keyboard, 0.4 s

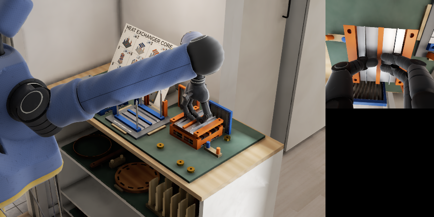R 144 1159 1805, 0 100 0, -69 0 72, 4, tips 0 -15 159, 15 12 161, -15 12 161. Camera 1247, 0 52 85, 100 0 0

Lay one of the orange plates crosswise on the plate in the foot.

> a56 r89 w33 x4
